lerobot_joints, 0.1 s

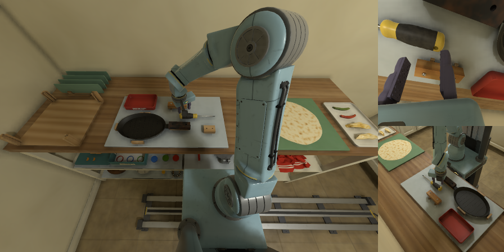R joints -8 25 30 113 -31 53 4, 441 234 88, 0 1 -100, -50 87 0, 46. Torso joints 474. Camera 10 185 589, 56 0 -83, 1 -100 0
{"j1.pos": -8.3, "j2.pos": 25.4, "j3.pos": 30.0, "j4.pos": 112.9, "j5.pos": -31.2, "j6.pos": 53.4, "j7.pos": 4.0, "grip.pos": 64, "t1.pos": 474.4}

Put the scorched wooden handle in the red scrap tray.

{"j1.pos": -5.5, "j2.pos": 24.0, "j3.pos": 35.3, "j4.pos": 116.9, "j5.pos": -32.9, "j6.pos": 51.9, "j7.pos": -8.7, "grip.pos": 64, "t1.pos": 474.4}
